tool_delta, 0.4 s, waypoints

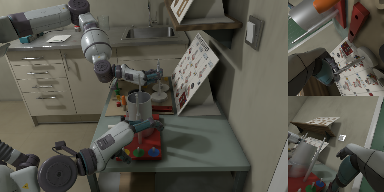R -34 445 481, 55 67 49, 64 -72 26, 119, tips 21 -14 152, 30 130 154, 6 130 154. L 41 416 920, 85 3 53, -53 -1 85, 9, tips 22 -43 153, 30 -72 155, 6 -72 154. Base. Camera 1419, -3 51 86, 100 6 0

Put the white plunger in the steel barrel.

R500500500t500500500i500500500m500500500 L447478488506499500491t502482494i499512495m500504498 B500500500
